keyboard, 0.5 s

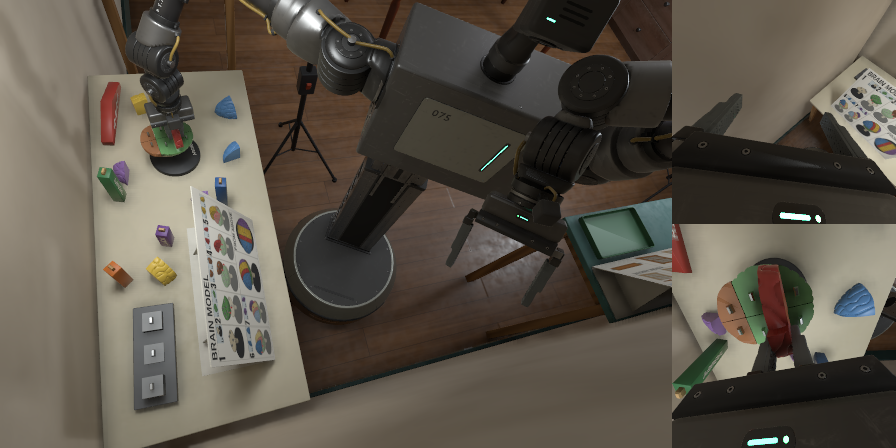R -249 1003 671, -1 100 0, 91 1 42, 20. L 352 524 159, -19 71 -68, -78 32 54, 110. Base. Camera 1955, 19 90 39, 98 -21 0

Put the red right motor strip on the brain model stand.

R> f10 x20
